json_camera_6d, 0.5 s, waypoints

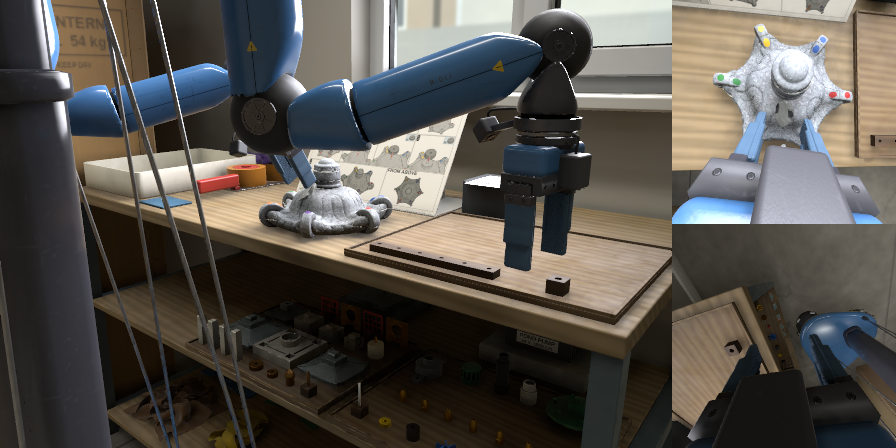R 231 30 648, 1 97 26, -74 18 -65, 71. L -73 -90 1095, 40 75 54, 65 18 -74, 50. Base. Camera 296, -1 -97 -25
{"right": {"position": [0.231, 0.030, 0.648], "rotation": [0.673, 0.181, -0.717, -0.739, 0.182, -0.648], "gripper": 0.071}, "left": {"position": [-0.073, -0.090, 1.095], "rotation": [0.649, -0.641, 0.410, 0.648, 0.184, -0.739], "gripper": 0.050}, "base": [0.000, 0.000, 0.000]}

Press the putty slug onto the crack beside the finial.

{"right": {"position": [0.231, 0.030, 0.648], "rotation": [0.673, 0.181, -0.717, -0.739, 0.182, -0.648], "gripper": 0.071}, "left": {"position": [-0.115, -0.118, 1.089], "rotation": [0.720, -0.466, 0.514, 0.649, 0.188, -0.737], "gripper": 0.060}, "base": [0.000, 0.000, 0.000]}
